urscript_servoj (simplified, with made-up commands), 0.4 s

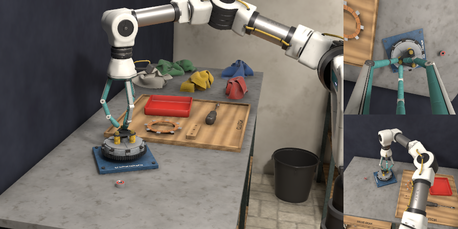R joints 118 13 -117 59 -61 84 145, 674 -16 106, 0 0 -100, 28 96 0, 16, tips 0 -15 200, 12 7 200, -12 7 200. Torso joints 260. Base. Camera 274 1241 609, 18 -92 -34, -98 -20 2
servoj([2.0666, 0.2339, -2.0475, 1.0215, -1.0619, 1.4588, 2.5241])
rq_move(232)
set_thumb([0.000, -0.015, 0.200])
set_index([0.012, 0.007, 0.200])
set_middle([-0.012, 0.007, 0.200])
set_torso([0.260])
set_base([0.000, 0.000, 0.0000])

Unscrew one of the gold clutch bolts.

servoj([2.0634, 0.2355, -2.0483, 1.0222, -1.0633, 1.4561, 2.5255])
rq_move(248)
set_thumb([0.000, -0.009, 0.200])
set_index([0.007, 0.004, 0.200])
set_middle([-0.007, 0.004, 0.200])
